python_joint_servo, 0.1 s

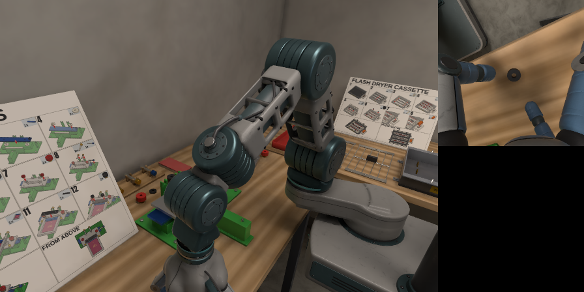R joints -16 -65 27 105 0 49 60, 283 427 41, 0 -1 -100, 94 34 0, 69, tips 0 -42 150, 124 0 138, 0 46 155, -124 0 138. Torso joints 586. Base. Camera 78 683 551, 50 -75 -44, -82 -57 5
arm.servo_j([-0.279, -1.130, 0.467, 1.828, 0.006, 0.858, 1.056])
arm.gripper.move(0.069)
arm.move_thumb(0.000, -0.042, 0.150)
arm.move_index(0.124, 0.000, 0.138)
arm.move_middle(0.000, 0.046, 0.155)
arm.move_ring(-0.124, 0.000, 0.138)
torso.move(0.586)
base.move(0.000, 0.000, 0.000)

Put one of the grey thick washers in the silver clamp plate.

arm.servo_j([-0.273, -1.150, 0.520, 1.805, -0.003, 0.819, 1.086])
arm.gripper.move(0.046)
arm.move_thumb(0.000, -0.030, 0.128)
arm.move_middle(0.000, 0.033, 0.127)
